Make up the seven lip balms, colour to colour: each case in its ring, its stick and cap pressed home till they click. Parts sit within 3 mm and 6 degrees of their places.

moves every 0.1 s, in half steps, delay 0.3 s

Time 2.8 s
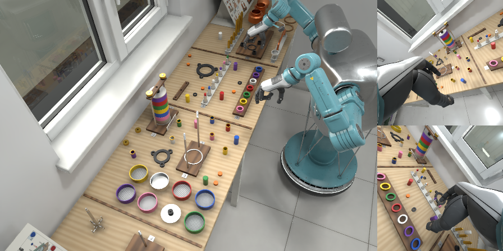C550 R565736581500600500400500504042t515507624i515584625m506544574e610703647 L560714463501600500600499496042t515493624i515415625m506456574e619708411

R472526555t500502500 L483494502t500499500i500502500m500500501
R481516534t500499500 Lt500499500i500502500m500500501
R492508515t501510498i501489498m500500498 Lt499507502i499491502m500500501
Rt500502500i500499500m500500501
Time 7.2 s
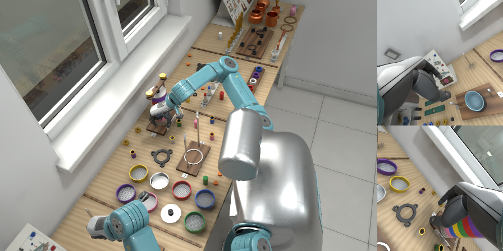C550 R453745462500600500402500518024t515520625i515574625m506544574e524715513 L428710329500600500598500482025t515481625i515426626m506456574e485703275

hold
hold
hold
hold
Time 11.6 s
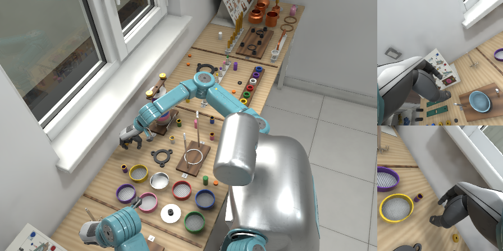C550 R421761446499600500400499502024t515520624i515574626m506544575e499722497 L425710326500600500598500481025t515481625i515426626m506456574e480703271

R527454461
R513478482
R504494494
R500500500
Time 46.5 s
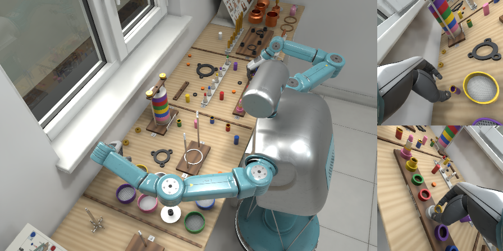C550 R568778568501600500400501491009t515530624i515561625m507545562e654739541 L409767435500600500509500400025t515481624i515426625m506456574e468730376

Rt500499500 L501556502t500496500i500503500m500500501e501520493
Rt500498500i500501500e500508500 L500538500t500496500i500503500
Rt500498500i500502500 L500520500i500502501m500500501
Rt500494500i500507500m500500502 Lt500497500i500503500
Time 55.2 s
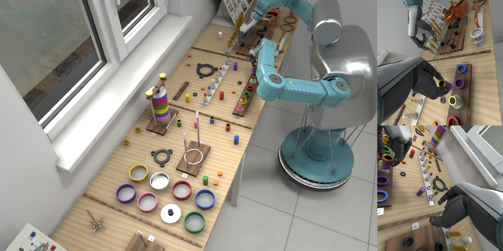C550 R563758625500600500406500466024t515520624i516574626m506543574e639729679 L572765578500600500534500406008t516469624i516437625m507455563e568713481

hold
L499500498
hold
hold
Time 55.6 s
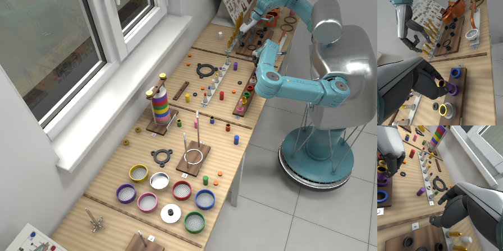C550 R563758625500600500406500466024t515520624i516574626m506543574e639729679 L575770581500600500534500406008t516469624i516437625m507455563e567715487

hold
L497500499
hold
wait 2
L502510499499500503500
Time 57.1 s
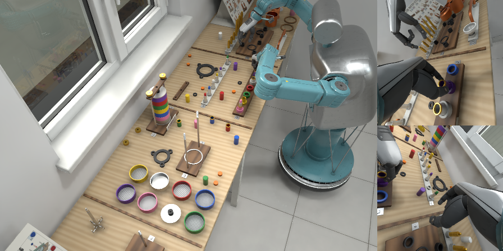C550 R563758625500600500406500466024t515520624i516574626m506543574e639729679 L575776581499600500534500406008t516469624i516437625m507455563e566718487

hold
Lt500493498i501507498
Lt499500500i500501500
Lt500501500i500499500
L500500500t500501500i500498500
Lt500502500i500498500
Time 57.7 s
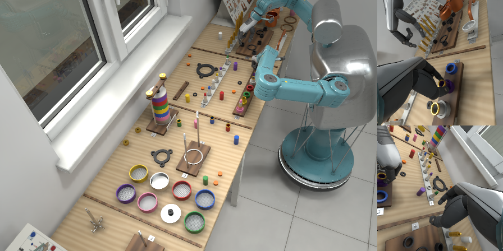C550 R563758625500600500406500466024t515520624i516574626m506543574e639729679 L575778581499600500534500406009t516470624i516437625m507455563e566719487

Lt500503500i500498500
Lt500509500i500492500m500501504
Lm500501506
Lm500500507
Li500497500m500500506
Lm500500505
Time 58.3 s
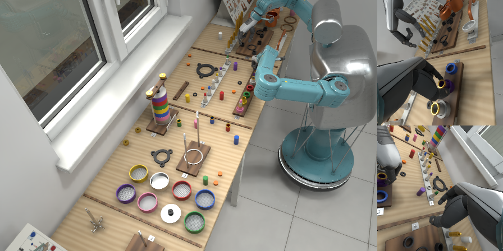C550 R563758625500600500406500466024t515520624i516574626m506543574e639729679 L575778581499600500534500406018t515476624i516430625m507456565e566719487

Lm500501504
R492502488500502500500
R476502470500504500500
R459504447500504500500 L499488498500496500500
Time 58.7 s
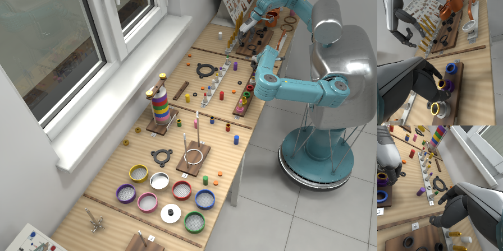C550 R563758625500600500406500466024t515520624i516574626m506543574e639729679 L575778581499600500534500406024t515480624i516426625m507456572e566719487

R447506431500506500500 L499470498500488500500
R440508421500506500500 L490456489500482500500
R436506418501506502500 L470456468500480500500
R435506416501506502500e416490437 L448466446500480500500
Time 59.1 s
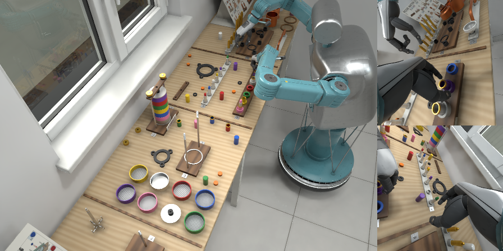C550 R557759617501600500405500468024t515520624i516574626m506543574e631728677 L575776581499600500536500407024t515480624i516426625m507457574e566719487

R436508418501506502500e424488433 L431482430500480500500e512494427
R436506418501506502500e430490428 L425492424500480500500e513502424
R438506417500506500500e434494424 L422496421500480500500e516508427
R438506417498506501500e440496418 L422498421500480500500e517510431
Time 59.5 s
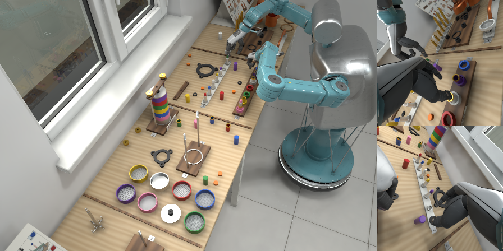C550 R543761600501600500404501473024t515520624i516574626m506543574e612727665 L567768573499600500549500413024t515480624i516426625m507457574e567714481

R437508420499506503500e448498414 L422498421500480500500e519510436
R437508420501506502500e454496409 L424498422500480500500
R438506417501506502500 L424498422500482500500
R442506426499506503500 L422500421500482500500
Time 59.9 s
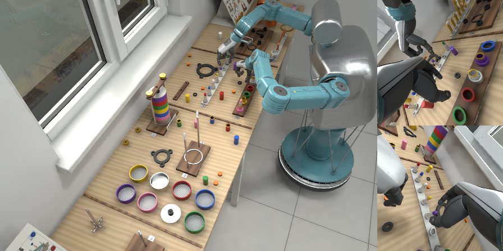C550 R529762582501600500403501477024t515520624i516574626m506543574e598725648 L550767556499600500562501421024t515480624i516426625m507457574e571716465

R454506440499504503500 L422498421498480501500
R469504462501504502500 L424496422498480501500
R486500482 L424496422500480500500e514504475
R496500497 L423498423500480500500e512500480
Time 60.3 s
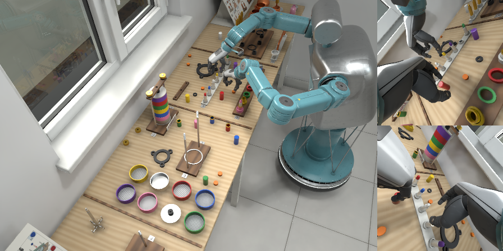C550 R517763566501600500402501481024t515520624i516574626m506543574e589725628 L534767539500600500572501431024t515480624i516426625m507457574e575719454

R499500503498500501500 L423496423498480501500
L423498423498480501500
L423498420500480500500
R500500500 L423498420501480502500
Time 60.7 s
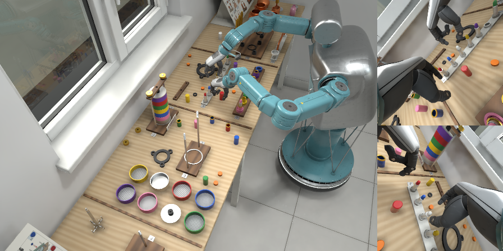C550 R514764563500600501401500483024t515520624i516574626m506543574e587725621 L517766523500600500581500442024t515480624i516426625m507457574e578720448

L423498423501480502500
L431498430498480501500
L444498443498480501500e488494520
L463500463498484501500
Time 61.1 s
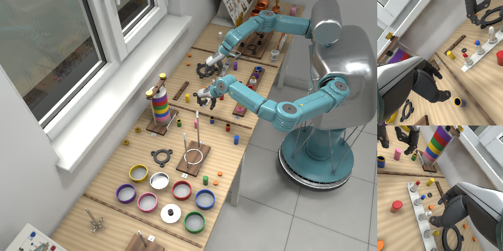C550 R514764563500600500402500483024t515520624i516574626m506543574e587725621 L501766506500600500589500454024t515480624i516426625m507457574e578722447

L483498484
hold
hold
hold
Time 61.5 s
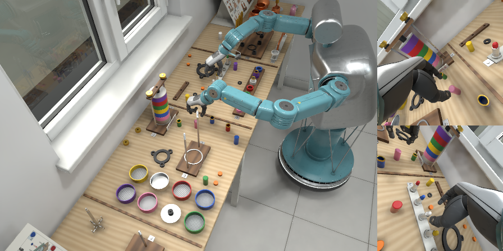C550 R514763563500600500402500483024t515520624i516574626m506543574e587725621 L490765495500600500594500466024t515480624i516426625m507457574e576722451

hold
hold
R499498498
hold
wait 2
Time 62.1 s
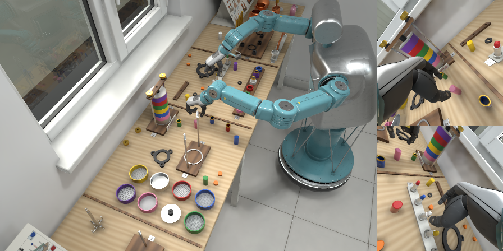C550 R514764563500600500402500483024t515520624i516574626m506543574e587725621 L490766495500600499594500466024t515480624i516426625m507457574e575722451

R500528500t500504501i500494500
R500556500
R500568500t500504500i500494500
R500558500t500506500i500494500
R500538500t500506500i500494500
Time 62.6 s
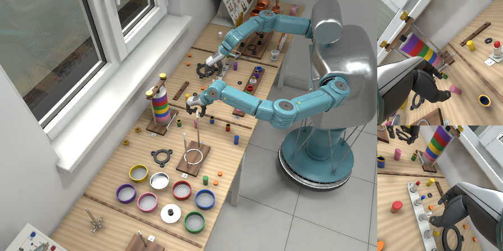C550 R514765562500600500402500483023t515520624i516574626m506543574e587726621 L490765495500600500594500466024t515480624i516426625m507457574e576722451

R501520502t500505500i500494500
R498506501t500505500i500494500
Rt500505500i500494500
R500500500t499505500i500493500
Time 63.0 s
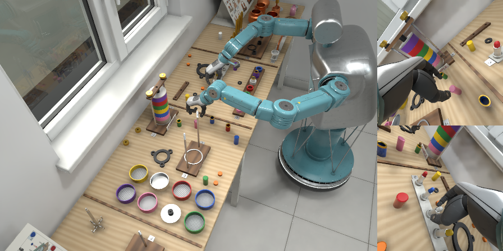C550 R514777562500600500402500483013t515527625i516566626m506543574e587733622 L490765495500600500594500466024t515480624i516426625m507457574e576722451

Rt500506500i501493500
Rt500505498i501495498
Rt501511496i502489495m500500498
Rt502516494i503484493m500500497
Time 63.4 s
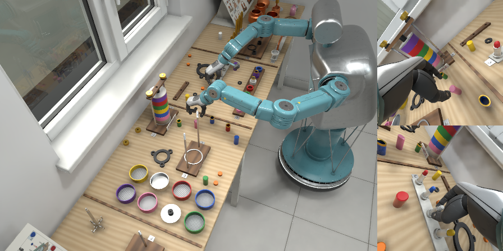C550 R514778562500600500402500483005t515531625i516560626m506543574e587733622 L490765495500600500594500466024t515480624i516426625m507457574e576722451

Rt502517495
R500490500m500500497
R500472500t502516495m500500497e500478500
R513456500i501484494m501500497
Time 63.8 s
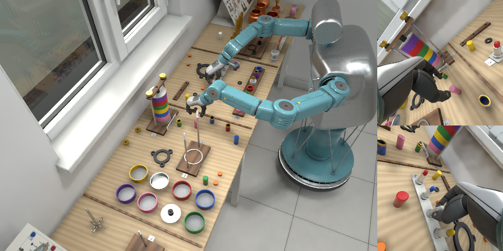C550 R514778563500600500402500483003t515532624i516558625m506543573e587733622 L490766495500600500594500466024t515480624i516426625m507457574e575722451

R538448503m501500497
R564452508
R584466511m500500497
R595480510e520482557
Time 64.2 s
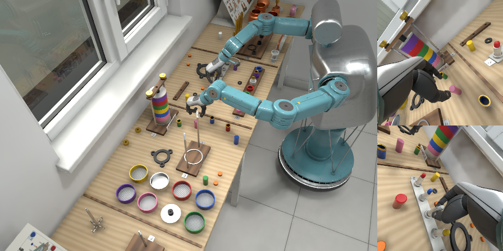C550 R515773562500600500402500483003t515533624i517558626m506543569e587730623 L490766495500600500594500466024t515480624i516426625m507457574e575723451

R599488510m500500497e522482552
R600492512e522484547
R603492513
R602494511m500501498
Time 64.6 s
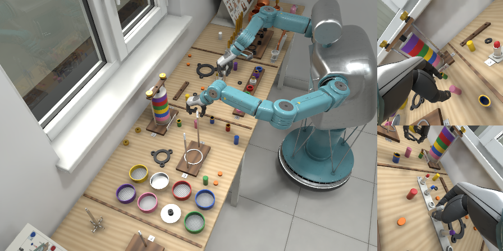C550 R531765564499600500402499483003t516533624i516558626m507544566e590725633 L490766495500600500594500466024t515480624i516426625m507457574e575723451

R602494511
R593494511
R574496509e513486516
R547498505e509486509
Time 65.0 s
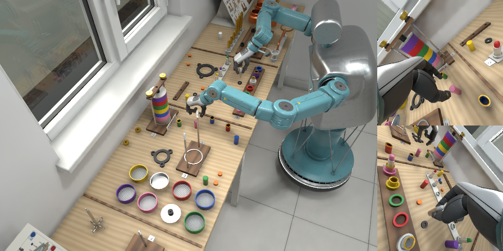C550 R552764567499600500402499483003t516533624i516558626m507544564e595722642 L490766495500600500594500466024t515480624i516426625m507457574e575723451

R521500503
hold
hold
hold
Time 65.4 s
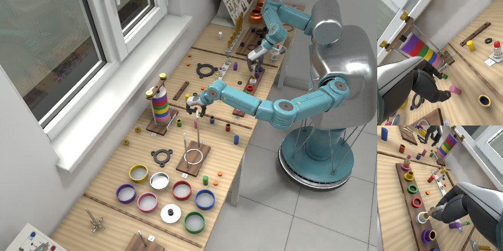C550 R568763568499600500402499483003t516533624i516558626m507545563e598720646 L490765495500600500594500466024t515480624i516426625m507457574e575722451

R501510497
R500522496
R499524498
R499518498
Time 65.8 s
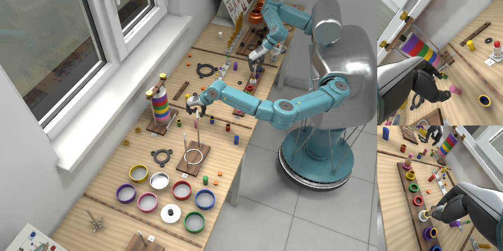C550 R569763568500600500401500483003t516533624i516558626m507545563e598720646 L490766495500600499594500466024t515480624i516426625m507457574e575722451

R500516500
R500516500
hold
hold
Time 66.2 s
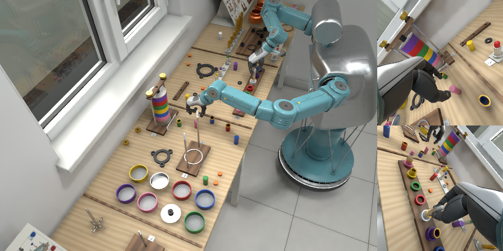C550 R569767568500600500402500483003t516533624i516558626m507545563e597722646 L490766495500600499594500466024t515480624i516426625m507457574e575722451

R500500500
hold
hold
R500512500t502521492i504479491m500500501
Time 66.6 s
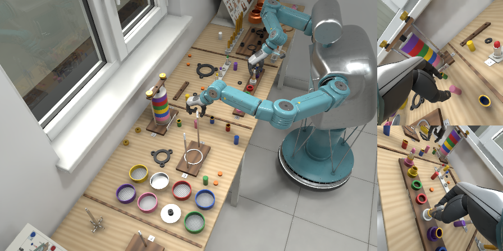C550 R569769568500600500402500483003t516533624i516558626m507545563e597724646 L490765495500600500594500466024t515480624i516426625m507457574e575722451

R500524500t504536482i507465480m500500502
R500526500t507548469i511454466
R500522500m499500500
R500520500i511453465
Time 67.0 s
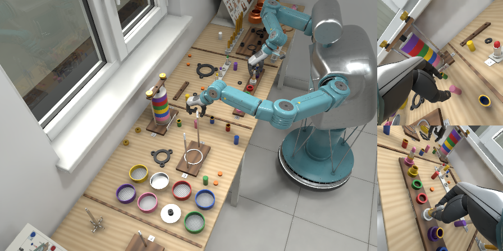C550 R569771568500600500401500483003t516534624i516558626m507545563e597724646 L490765495500600500594500466024t515480624i516426625m507457574e575722451

R501524502t508545471i511452464
R500528500t508545471i511451465
R500532500 L498502501
hold
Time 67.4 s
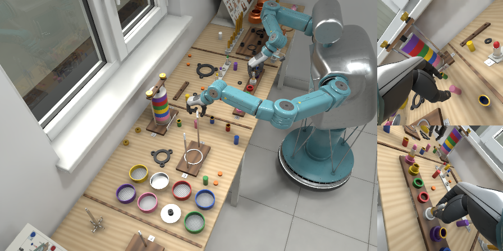C550 R569773568499600500401499483000t515537623i516560626m506545564e596726646 L491765495499600500594500466024t515480624i516426625m507457574e576722451

hold
R499528503
hold
R499526503t507535481i508460477 L496506500t500498500i500502500
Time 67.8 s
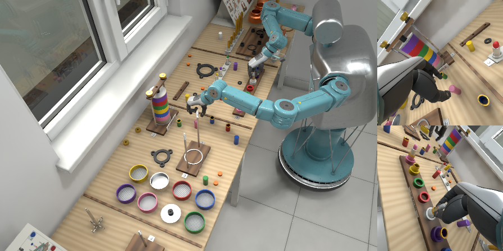C550 R569774568498600499402498483000t512537623i516560625m506545563e596727646 L491765496500600499594500466024t515480624i516426625m507457574e576722451

R499514503t502513495i502485495 L496532500502500499500i500501500
R498502501t500499500i500501500 L496558502t500493499i500506499m500500499
R500500500i500502500 L498566501t500498500i500503500m500500501
Rt500500499i500503500 L500556500t500497500i500503500m500500499
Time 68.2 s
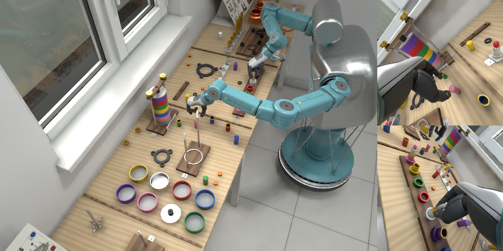C550 R569774568498600499402498483000t513537623i516559625m506545563e596727646 L490766495499600500594500466023t515480624i516427625m507457574e575723451

Rt500499500i500502500 L500538500t499501501i499499501m500500501
Rt501494500i500505500m500500502 L500520500t500498501i500503501
Rt502487501i500512500m500499505 L500508500t500497500i500504500
Rt502486501i499512500m500499504 Lt500495500i500506500
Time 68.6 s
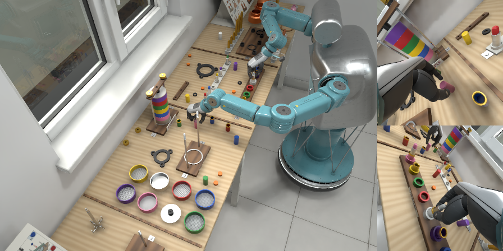C550 R569774568500600500401500483004t512534623i516563626m506545563e596727646 L490779496500600500594500466017t515476624i516430625m507457574e575728450

Ri499507500m500499507 Lt500495500i500506500
Rm500500506 Lt500496500i500505500
Rm500500505 Lt500496500i500506500
Lt500497499i500505499
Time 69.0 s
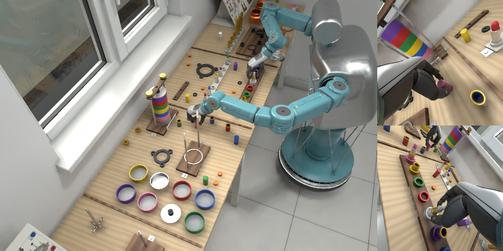C550 R569774568500600500402500483022t514522624i515574626m506543568e596727646 L490780496500600500594500466012t515473624i515434626m507457574e575729450

Rm500500502 Lt500492498i501509497m500500498
R500498500 L500498500t501486496i502513495m500500497
R500482500 L500480500500508500500t501485495i502513495m500500497
R498462501e504472498 L505460502500516500500t501484495i502514495m500500497
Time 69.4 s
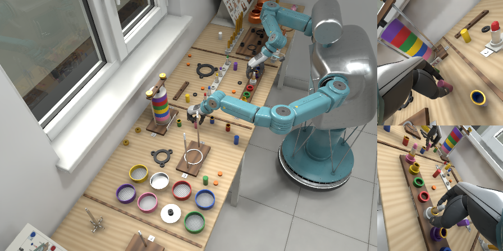C550 R569774568500600500402500483025t514519624i515575626m506543573e596727646 L490780496500600500594500466009t515471625i515438626m507457574e575729450

R496442502e507460501 L522440509500520500500m500500497e510474488
R489434505e511462504 L545432518500520500500i502515495m500500497e516466478
R460450518e511482512 L571436529500520500500t502484495m500500497
R429478532e511500517 L587450534499520498500m500500497
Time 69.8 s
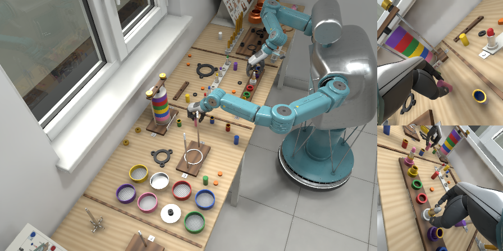C550 R569768568500600500402500483025t514519624i515575626m506543574e597724646 L491775496500600500591500459007t515470624i515439625m507457571e575728450

R412500538 L596462539499520498500m500500497
R411508541 L601468540502522499500m500500497
R413510540 L604474541502522499500
R413512540 L604478541501520497500m500499498
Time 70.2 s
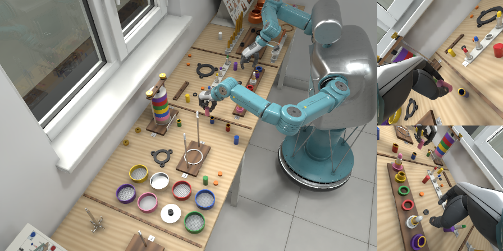C550 R558760573500600500402500483025t514519624i515575626m506543574e599720648 L506762502500600500584500446007t515470624i515438625m507457567e581722443

R413512540 L605478543499520498500e525486478
R414512539 L602480542499520498500
R429510532501498502500 L585482535501520497500m500499499
R445508524e492504488 L565488525501518497500
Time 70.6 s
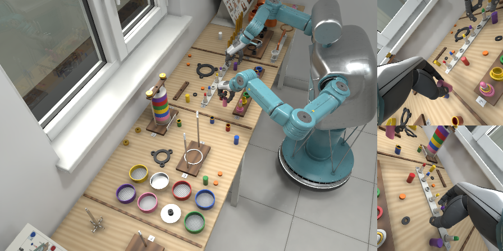C550 R540762581501600500402501483025t514519624i515575626m506543574e599724650 L529757511499600500575500434007t515470624i515438625m507456564e587721436

R471502513e497496495 L537494515501512497500
R491500505
L501500502
hold
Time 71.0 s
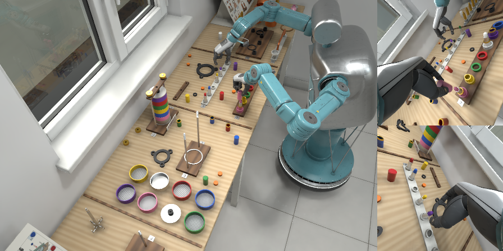C550 R526764588501600500402501482025t514519624i515575626m506543574e597726647 L545753517499600500565500424008t515470624i515438625m507455563e590719434

hold
hold
L502512504
L503526505
L502534504
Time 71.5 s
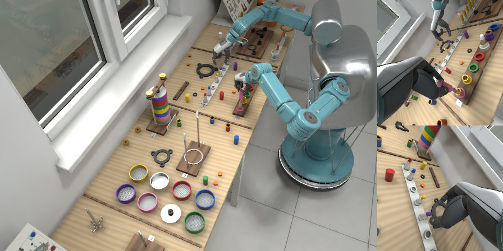C550 R525764588500600500402500482025t514519624i515575626m506543574e597726647 L546753517500600500565500424008t515470624i515438625m507455563e590719434

L500534500
L500532500
L500530500
L500520500
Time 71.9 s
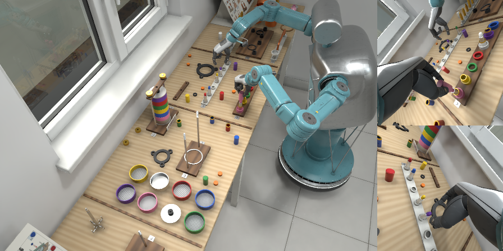C550 R525764588500600500402500482025t514519624i515575626m506543574e597726647 L546758518500600500565500424008t515470624i515438625m507455563e590720434

hold
hold
hold
L500512500
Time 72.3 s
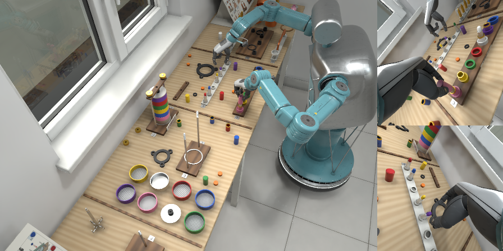C550 R525764588500600500402500482025t514519624i515575626m506543574e597726647 L546763518500600500565500424008t515470624i515438625m507455563e590723433

L500522500t501488497i502512497
L500518500t501496499i501504499
Lt500501500i500499500
Lt500501500
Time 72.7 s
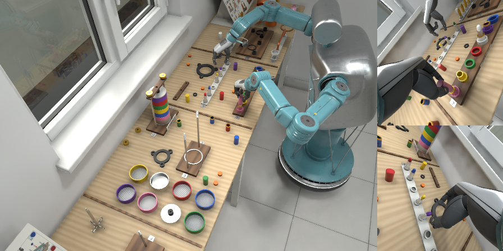C550 R526764588500600500402500482025t514519624i515575626m506543574e597726647 L546765518500600500565500424008t515470624i515438625m507455563e590723433

Lt500502500i500499500
Lt500502500i500498500
Lt500504500i500496500
Lt500503500
Lt500501500m500501503
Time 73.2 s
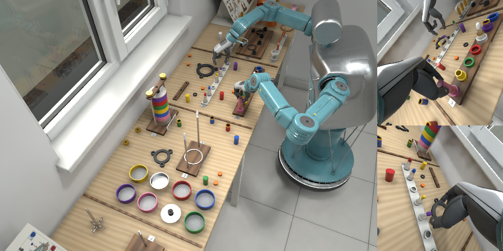C550 R526764588500600500402500482025t514519624i515575626m506543574e597726647 L546767518500600500565500424011t515472624i515436626m507455563e590724433

Li500498500m500501506
Lt501500500
L498500496t500501500m499500506
L495500496t500498501i500504500m499501506
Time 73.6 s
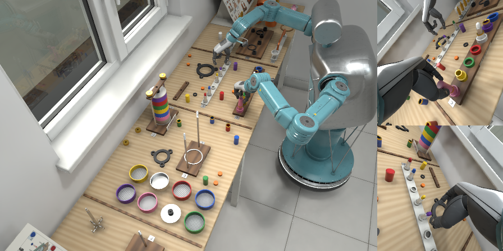C550 R526764588500600500402500482025t514519624i515575626m506543574e597726647 L546767518500600500565500424016t515475624i515432626m507455564e590724433

Lt500496501i500506500
Lt500495500i500506500m500500503
Lt500494500i500506500
Lt500498499i500502499
